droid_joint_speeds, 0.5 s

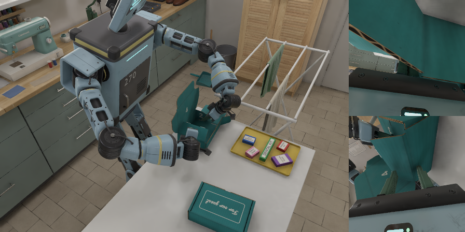R joints 80 38 -88 77 -40 72 7, 439 -100 90, -42 78 -47, 0 -52 -85, 48. L joints 94 12 -115 58 -54 91 40, 427 112 20, -63 -2 -77, 2 -100 1, 2. Torso joints 497. Base. Camera 841 -916 998, -38 65 -66, 88 48 -4

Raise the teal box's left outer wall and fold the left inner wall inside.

[0.58, -0.39, -0.60, 0.09, -0.60, 0.07, 1.09, 0.69, 0.00, 0.00, 0.00, -0.01, 0.00, 0.00, -0.01, 1.00, 0.000, 0.000, 0.000, 0.000]
